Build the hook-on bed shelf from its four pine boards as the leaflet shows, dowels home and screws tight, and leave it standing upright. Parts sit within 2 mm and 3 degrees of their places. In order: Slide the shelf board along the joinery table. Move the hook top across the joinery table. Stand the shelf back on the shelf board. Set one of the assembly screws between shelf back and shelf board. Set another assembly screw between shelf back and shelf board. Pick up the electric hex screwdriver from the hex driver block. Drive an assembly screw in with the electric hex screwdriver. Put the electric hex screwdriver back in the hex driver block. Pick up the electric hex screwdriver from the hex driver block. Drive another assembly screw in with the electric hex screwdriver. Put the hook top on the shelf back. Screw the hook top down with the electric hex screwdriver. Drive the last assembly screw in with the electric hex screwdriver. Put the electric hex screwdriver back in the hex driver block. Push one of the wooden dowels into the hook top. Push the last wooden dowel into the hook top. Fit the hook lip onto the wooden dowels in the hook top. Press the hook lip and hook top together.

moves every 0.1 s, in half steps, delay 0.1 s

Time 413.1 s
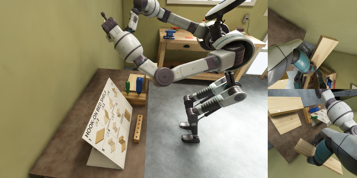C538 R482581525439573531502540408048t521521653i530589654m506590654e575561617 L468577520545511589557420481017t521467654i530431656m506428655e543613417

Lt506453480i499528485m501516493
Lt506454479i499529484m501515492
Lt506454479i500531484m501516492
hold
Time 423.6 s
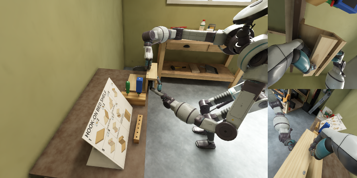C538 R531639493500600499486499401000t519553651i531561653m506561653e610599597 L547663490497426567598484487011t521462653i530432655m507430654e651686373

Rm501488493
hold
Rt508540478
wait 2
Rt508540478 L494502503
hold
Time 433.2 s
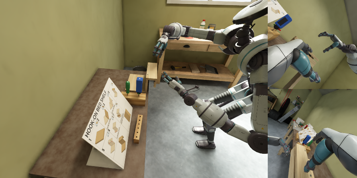C538 R551614501467587462456451425112t521492653i530624655m506624654e644602632 L578650480489494599591540513111t521508653i530376655m506377654e688683353

R531508515471518515500e567548530 L504476476495482531500
R529510511471518515500e560558521 L504482478494484527500
R525510510475514512500e551572510 L502486482494486523500
R519512508481512510500e542582498 L499490484496486520500
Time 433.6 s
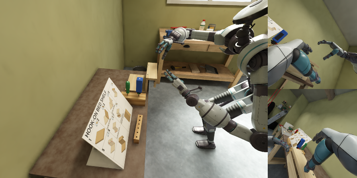C538 R557614504453573451453432443112t521492653i530624655m506624654e658612638 L579645475478496597578559520112t521508653i530376655m506376654e695687358

R515512509483512510500e539590490 L497492486496486518500e525520532
R515512509481512510500e541598484 L497494486494486519500e523518528
R515514511481514510500e544604478 L499494486493488517500e518516524
R513514511483514512500e546608470 L497494486493488517500e516514523
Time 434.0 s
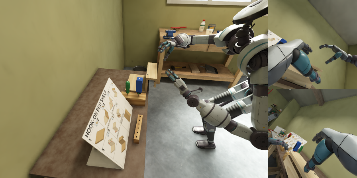C538 R561616505444562445454422457112t521492653i530624655m506624654e667629637 L578643472468497595566571525112t521508653i530376655m506376654e700690363

R513516509483514512500 L495498486493486517500e516514523
R513520511483514512500 L495500486493486517500e516512523
R513520511483514512500 L495500486493486517500
R511522511483516514500 L493502487491484517500
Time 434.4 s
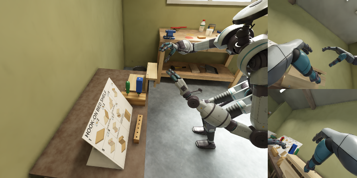C538 R565618507433549444458413473112t521492653i530624655m506624654e680656627 L577643468459497591553581527112t521508653i530376655m506376654e704693369

R513528511481516516500 L489506485489482517500
R513532513479518516500 L488506483490482519500
R514538517480520518500 L486508483488480519500
R514544517480522520500 L484510481486478519500
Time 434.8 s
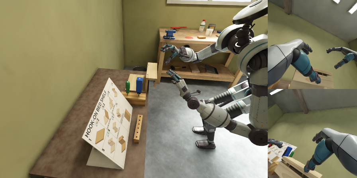C538 R567622510423533446466406490112t521492653i530624655m506624654e697683607 L574644464447498585538589526112t521508653i530376655m506376654e707696375

R514556521482524522500 L482512481484478520500
R514568523484526524500 L480516480482476520500
R510586527494526525500 L478518480482476520500
R507602532502526526500 L476522482481476518500
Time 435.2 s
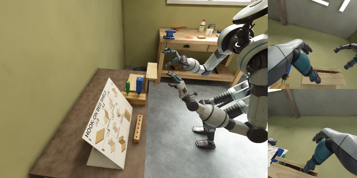C538 R571633515411513456482402506112t521492654i530624655m506624654e720702572 L569647460434499575520596519112t521508653i530376655m506376654e709699382

R495604529508522523500 L474524482480474518500
R478594520512518517500 L473524484480474518500
R460562506509512509500 L463522491481476516500
R451530494 L454522502483480514500
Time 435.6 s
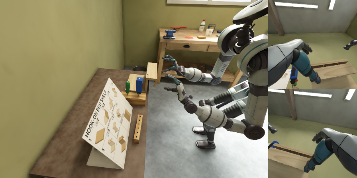C538 R569651521405501470499400501112t521492653i530624655m506624654e726707551 L563651455421500562504600506112t521508653i530376655m506376654e709703390

R457508490 L451514514489486509500
R473502492 L456506522
R488502497 L468500521
L481498514
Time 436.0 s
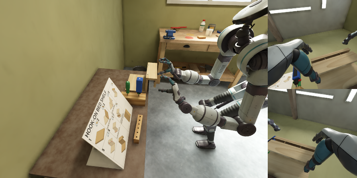C538 R561653519404501471499400500112t521492653i530624655m506624654e720708550 L554654458417499555498600500112t521508653i530376655m506376654e702705396

R500500500 L493498507
hold
L500500500
hold
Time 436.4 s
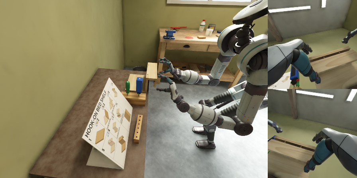C538 R561653519404501471499400500112t521492653i530624655m506624654e720708550 L552654460417499555499600500112t521508653i530376655m506376654e699705397

Ri500499500m500499500 Lt500499500i500501500m500502500
R498500500t500503500i500496500m500495500 L498500500t500496500i500505500m500505500
R496500498t500504500i500495500 L496500502t500495500i500505500m500506500
R490500497i500496500m500495500 L491500507t500496500i500505500m500505500
R484500495t500503500i500496500m500496500 L485500511t500496500i500503500m500503500
R475500494t500503500 L481500514500500498500t500492501i500506501m500503500
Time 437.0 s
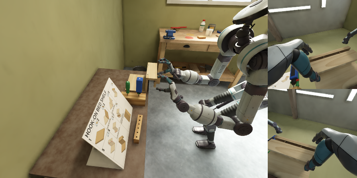C538 R560653519404501471499400500103t521496654i530619655m506620654e719708550 L551654460417499555499600500102t521503653i530381655m506381654e698705397

R473502492t500508501i500495501m500497500 L477500514t500501500i500501500m500501500
R475502492t500498500i500501500m500499500 L477500514t500498500i500502500m500502500
R479500494t500500499i500500499 L481500512t500502499i500498499m500499500
R484502495t500511500i500493500m500496500 L487500509
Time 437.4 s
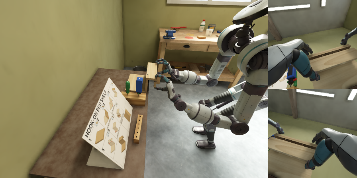C538 R555654517404501471499400500094t521501654i530615655m506616654e713708549 L546654463417500555500600500096t521501654i530385655m506384654e693706399

R490502497t501527501i500483501m500491500 L492500505500500498500m500499500
Rt500498500i500502500m500501500 L498500502
Rt500491499i500507499
R500498498500500502500t500489498i500508499m500506500
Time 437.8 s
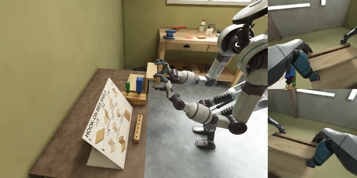C538 R552654517404501471499400500082t521508655i530610655m506611654e711708548 L544654464417500555500600500097t521501653i530383654m506383654e691706400

Rt500494499i500504500
Rt500499500i500501500m500501500
Rt500502500i500498500m500499500 Lt500498500i500503500m500501500
Rt500506500i500494500m500495500 Lt500494500i500506500m500505500
Rt500509500i500492500m500492500 Lt500491500i500509500m500508500
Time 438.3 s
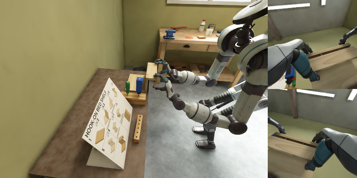C538 R552654517404500471499400500098t521499653i530617655m506617654e711708548 L544654464417500555500600500097t521500653i530384654m506383654e692706400

Rt500511500i500490500m500490500 Lt500489500i500510500m500511500
Rt500511500i500490500m500489500 Lt500499500i500511500m500511500
Rt500502500i500499500m500499500 Lt500497500i500503500m500501500
Rt501515500i500491500m500496499 L500500500t501482500i500510500m500503499
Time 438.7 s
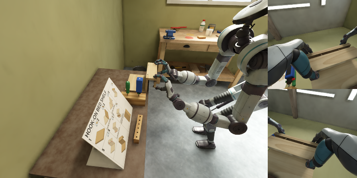C538 R552654517404500471499400500081t521507653i530608654m506609655e711708548 L544654464417500555500600500083t521495653i530392654m506391654e691706400

Rt502533497i500481499m500491498 Lt502463497i499520499m500508499
Rt503550491i500469496m500484497 Lt503447491i499532496m500515498
Ri500468496m500483498 L500500500t504452491i499533496m500516498
Rt503547489i499464494m500479497 Lt504453489i500537494m500520497
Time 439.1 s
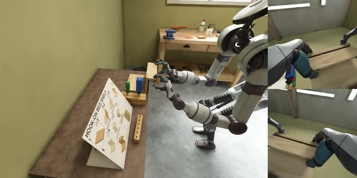C538 R552654517404500471499400500074t522513653i530607654m506608654e711708548 L544653464417500555500600500074t521487653i530393654m506392654e691706400

Rt503545489i499464494m501478497 Li500537494m500521497
hold
Ri500466494m501481496 Lm500519497
R498504502t504545488m500481496 Lt504455489m500518497
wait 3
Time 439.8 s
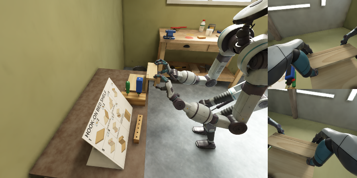C538 R552653517404500471500400500067t522516653i530604654m506604654e711708548 L544653464417500555500600500068t521484653i530396655m506396654e691706400

hold
hold
hold
hold
hold
Rm501481497
hold
hold
hold
Lt505455488
hold
hold
hold
Lt504456489
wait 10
Lt505456489
hold
hold
hold
hold
Li499535493
hold
Lm501518497
Rt503544488
R498502500
L498502500
R498500500
L498500500
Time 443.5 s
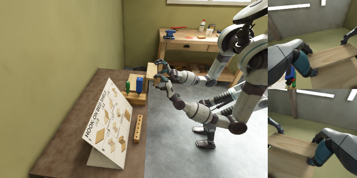C538 R552653517404500471500400501067t522516653i530604654m506604654e711708547 L544653464417500555500600500067t522484653i530396654m506396654e691706400

R500498500
L500498500
R500498500
R500496500 L500496500i499534494
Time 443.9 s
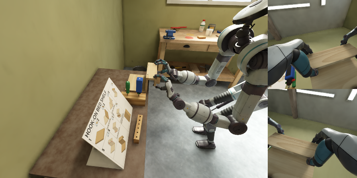C538 R552653517404500471500400501067t522516653i530603655m506603654e711708548 L544653464417500555500600500067t522484653i530397654m506396654e691706399

Rt503545488m500483496
R502494500 L500496500m500516497
L500494500
R502494502t503546488i499469494m500484497 Lt504455488
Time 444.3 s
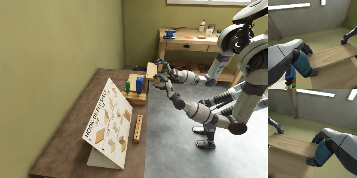C538 R552652517404501471499400500066t522515653i530601654m506602654e710708548 L544652464417501555501600500066t522484653i530398654m506397655e691706399

hold
L502496500i499532494
R502496500
Lt504454488
hold
